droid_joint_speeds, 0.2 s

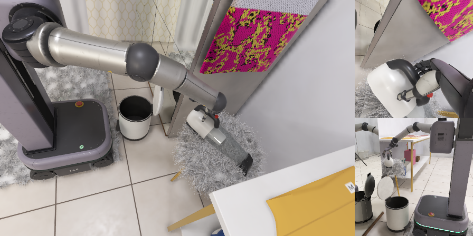R joints 107 32 19 53 10 -37 -74, 636 -279 599, 0 0 -100, 80 60 0, 70, tips 12 -2 105, 18 81 105, 3 80 106, -11 81 102. Torso joints 492. Camera 213 -658 1197, 36 50 -79, 92 -31 23

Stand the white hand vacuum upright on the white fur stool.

[0.01, 0.00, -0.01, 0.01, 0.00, 0.00, 0.01, 0.13, 0.000, 0.000, 0.000, 0.000, 0.000, 0.000, 0.000, 0.000, 0.000, 0.000, 0.000, 0.000, 0.000]
